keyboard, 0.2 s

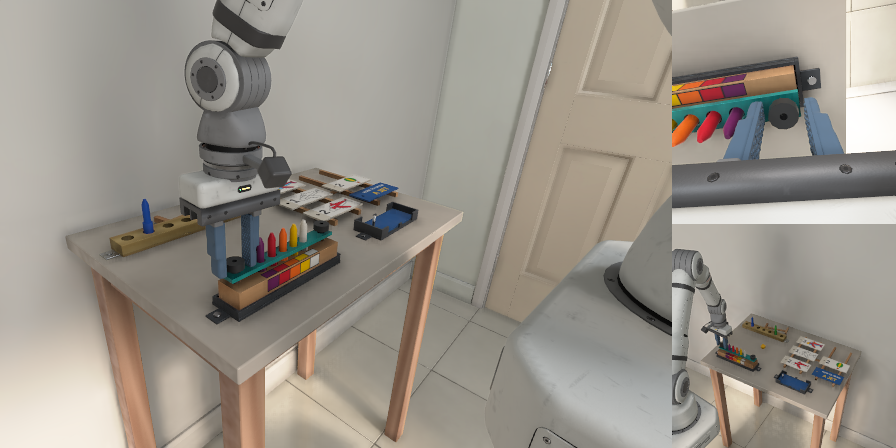R -113 261 443, -1 100 0, -67 -1 -74, 35. Base. Camera 1090, 3 41 91, 100 -7 0

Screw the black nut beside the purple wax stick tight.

> q6 x14
